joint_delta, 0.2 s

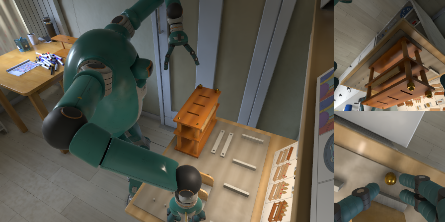R joints 88 106 -109 92 -72 61 -5, 335 -591 54, -1 0 -100, -100 -3 1, 25, tips 0 -21 146, 12 20 147, -12 20 147. L joints 112 71 -80 133 -72 53 97, 328 34 250, 12 -48 -87, 98 20 3, 126, tips 0 75 145, 12 -74 147, -12 -74 147. Torso joints 483. Base. Camera 323 -867 753, -6 75 -66, 100 4 -5

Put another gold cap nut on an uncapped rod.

R480484493495503471501499i500500500m500500500 L500500500499500500500500 B500500500
